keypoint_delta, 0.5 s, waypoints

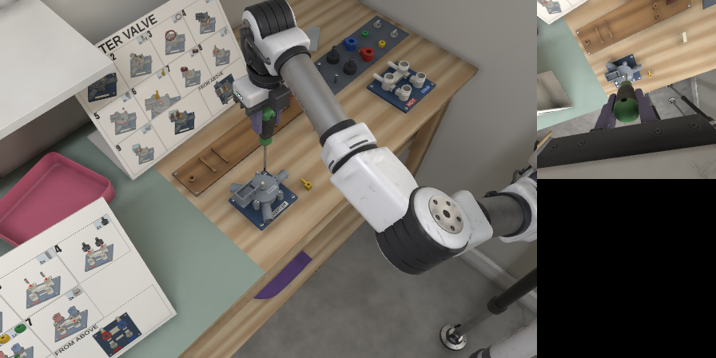R -6 671 565, -3 100 2, 81 1 59, 31. Base. Camera 931, 0 84 55, 100 0 0

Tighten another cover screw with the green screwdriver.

R513503492546501481450501503
